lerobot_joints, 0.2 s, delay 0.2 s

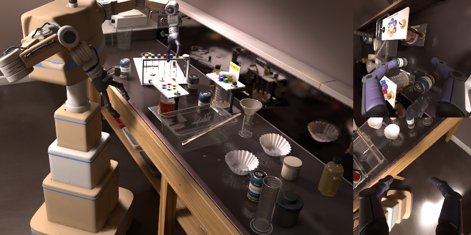R joints 100 80 -69 117 -84 3 -139, 415 -418 371, 54 17 -82, 3 -98 -18, 84, tips 0 -51 146, 0 50 146. L joints 94 76 -103 74 -67 47 51, 381 439 243, 20 -68 -71, -65 44 -61, 74, tips 0 50 146, 0 -40 143. Torso joints 632. Base. Camera 886 -1581 1059, -19 84 -50, 96 26 7
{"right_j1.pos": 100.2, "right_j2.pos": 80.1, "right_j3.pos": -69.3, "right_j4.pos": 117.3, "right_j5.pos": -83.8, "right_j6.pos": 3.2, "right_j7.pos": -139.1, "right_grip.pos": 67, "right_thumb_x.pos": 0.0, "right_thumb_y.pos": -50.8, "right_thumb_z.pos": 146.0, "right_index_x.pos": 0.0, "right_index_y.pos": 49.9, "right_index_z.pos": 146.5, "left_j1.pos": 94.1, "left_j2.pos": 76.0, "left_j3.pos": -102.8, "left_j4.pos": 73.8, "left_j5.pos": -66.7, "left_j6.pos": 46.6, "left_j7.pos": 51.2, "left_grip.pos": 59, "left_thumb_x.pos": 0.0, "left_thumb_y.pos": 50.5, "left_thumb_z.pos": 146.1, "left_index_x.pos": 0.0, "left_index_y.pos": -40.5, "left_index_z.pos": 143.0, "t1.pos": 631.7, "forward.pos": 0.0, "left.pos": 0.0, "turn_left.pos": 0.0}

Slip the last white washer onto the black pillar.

{"right_j1.pos": 100.1, "right_j2.pos": 80.0, "right_j3.pos": -69.3, "right_j4.pos": 117.1, "right_j5.pos": -83.9, "right_j6.pos": 3.1, "right_j7.pos": -139.1, "right_grip.pos": 67, "right_thumb_x.pos": 0.0, "right_thumb_y.pos": -50.8, "right_thumb_z.pos": 146.0, "right_index_x.pos": 0.0, "right_index_y.pos": 50.1, "right_index_z.pos": 146.5, "left_j1.pos": 102.4, "left_j2.pos": 85.9, "left_j3.pos": -102.8, "left_j4.pos": 67.0, "left_j5.pos": -71.0, "left_j6.pos": 41.7, "left_j7.pos": 15.0, "left_grip.pos": 38, "left_thumb_x.pos": 0.0, "left_thumb_y.pos": 37.3, "left_thumb_z.pos": 136.6, "left_index_x.pos": 0.0, "left_index_y.pos": -26.1, "left_index_z.pos": 130.4, "t1.pos": 631.7, "forward.pos": 0.1, "left.pos": 0.0, "turn_left.pos": 0.0}
